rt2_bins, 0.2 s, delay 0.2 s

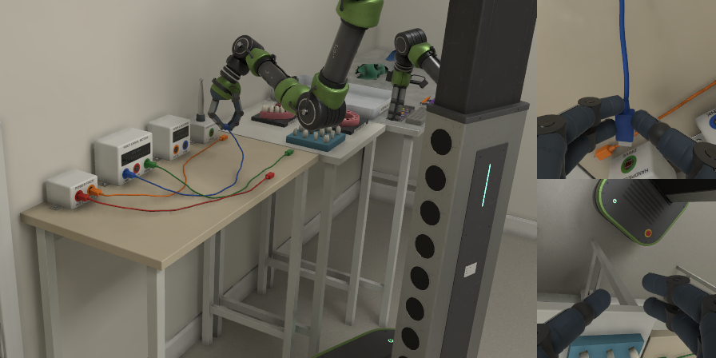R 335 -213 123, -15 29 -94, -69 65 31, 27, tips 0 -22 146, 12 22 147, -12 21 147. L 569 264 97, 5 -9 -100, 30 95 -7, 7, tips 0 12 144, 12 -10 146, -12 -14 147. Base. Camera -1089 1409 769, 72 -57 -39, -60 -79 5

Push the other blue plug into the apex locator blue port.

0 128 128 128 128 128 128 201 128 128 128 128 128 128 128 128 128 125 144 114 125 127 170 255 128 128 128 128 128 128 128 128 128 128 128 128
